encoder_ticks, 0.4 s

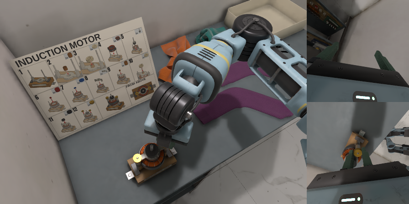R joints 110 65 -82 125 -91 93 160, 409 -287 947, 1 1 -100, -98 17 -1, 24. L joints -36 7 -8 127 -1 -25 0, 172 197 652, 63 -16 -76, 18 98 -6, 110. Torso joints 416. Base. Camera 411 -63 1507, 8 -54 -84, -99 -15 0
3302,2786,1113,3475,1018,3106,3872,24,1633,2125,1952,3495,2033,1767,2050,110,416,0,0,2048

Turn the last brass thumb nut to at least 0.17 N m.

3301,2785,1114,3471,1025,3107,3875,34,1633,2125,1952,3495,2033,1768,2050,110,416,0,0,2048
